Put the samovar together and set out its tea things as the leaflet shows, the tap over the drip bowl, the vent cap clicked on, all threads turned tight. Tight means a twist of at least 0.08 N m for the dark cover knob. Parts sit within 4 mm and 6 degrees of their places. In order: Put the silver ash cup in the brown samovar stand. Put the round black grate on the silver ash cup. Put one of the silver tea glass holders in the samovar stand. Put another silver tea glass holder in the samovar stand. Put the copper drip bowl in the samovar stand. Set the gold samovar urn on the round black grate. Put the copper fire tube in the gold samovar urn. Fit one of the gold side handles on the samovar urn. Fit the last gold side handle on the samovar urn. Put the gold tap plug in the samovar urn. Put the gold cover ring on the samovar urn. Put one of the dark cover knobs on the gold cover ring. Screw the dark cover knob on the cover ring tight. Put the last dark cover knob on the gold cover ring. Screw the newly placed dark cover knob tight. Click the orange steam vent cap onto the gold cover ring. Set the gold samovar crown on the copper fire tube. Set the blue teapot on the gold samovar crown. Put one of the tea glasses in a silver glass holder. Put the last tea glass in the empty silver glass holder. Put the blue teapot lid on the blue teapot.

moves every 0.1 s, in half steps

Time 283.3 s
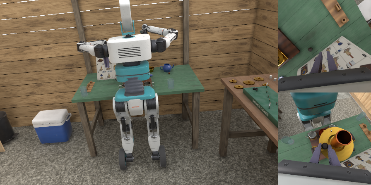C526 R492642749475587457413500549026e569598735 L398679788500600500413500550019e361603723

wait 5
R500502500
R500506500
R502510500
R502510500
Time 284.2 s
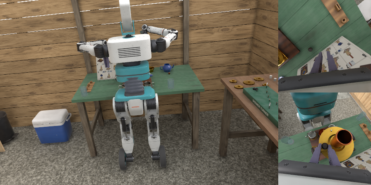C526 R492643749475587457413500549026e569598735 L398679788500600500413500550019e361603723

R500510500
R500508500
R500508500
R500508500
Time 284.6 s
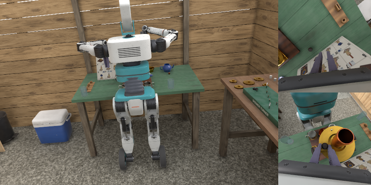C526 R492645749475587457413500549026e569599735 L398679788500600500413500550019e361603723

R500508500
R500508500
R500508500
hold
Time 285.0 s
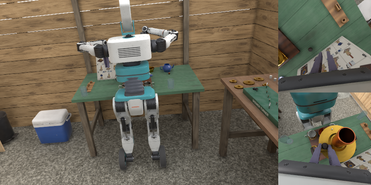C526 R492647749475587457413500550026e569600735 L398679788500600500413500550019e361603723

hold
R500502500500500498510
R500502500500500500508
R500502500500500500500
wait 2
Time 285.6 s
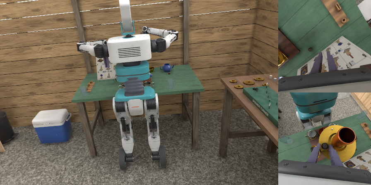C526 R492647749475587457413500549036e569600735 L398679788500600500413500550019e361603723

hold
R500500500506500496500
R500500500518500490500
R500500500528500484500
